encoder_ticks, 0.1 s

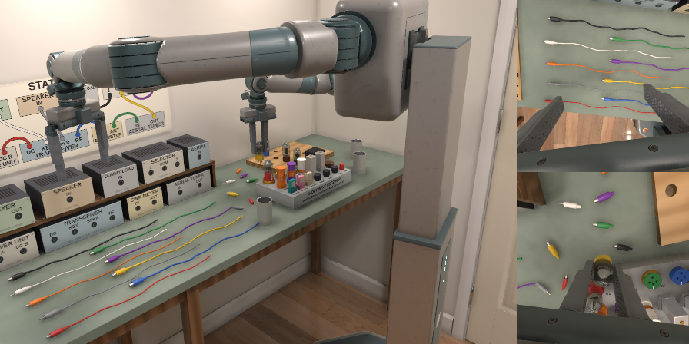R joints 47 38 -60 106 58 -98 90, 555 -213 977, 0 0 -100, -55 -83 0, 32. L joints 91 58 -97 79 -88 84 -159, 653 502 1142, 0 0 -100, 0 -100 0, 128. Torso joints 922. Base. Camera -340 1255 1577, 49 -79 -37, -86 -51 -3
2584,2479,1361,3249,2711,935,3071,32,3086,2712,940,2946,1044,3002,233,128,922,0,0,2048

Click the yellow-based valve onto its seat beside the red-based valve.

2566,2518,1350,3335,2718,930,3037,0,3087,2713,940,2947,1044,3002,234,128,922,0,0,2048
